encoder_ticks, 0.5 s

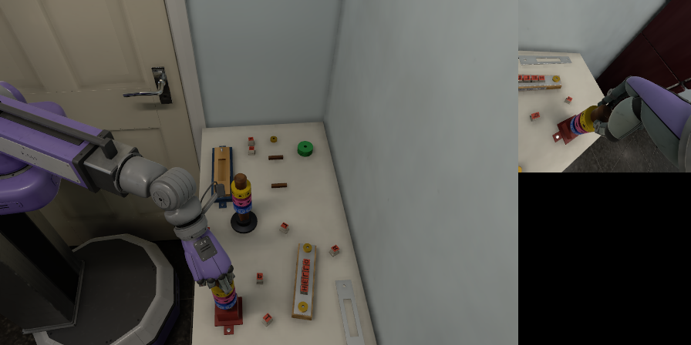R joints 34 92 50 -19 -61 35, 550 -389 208, 0 2 -100, 43 -90 -1, 24, tips 15 26 122, 24 65 123, 7 67 122, -8 28 67, -16 30 58. Torso joints 710. Base. Camera 590 -755 982, 8 63 -77, 99 -15 -2
2438,3097,50,1827,1354,2448,24,15,26,122,24,65,123,7,67,122,-8,28,67,-16,30,58,710,0,0,2048

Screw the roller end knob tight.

2364,3092,154,1632,921,3180,10,18,46,115,23,54,121,6,57,119,-8,28,64,-16,31,57,710,0,0,2048
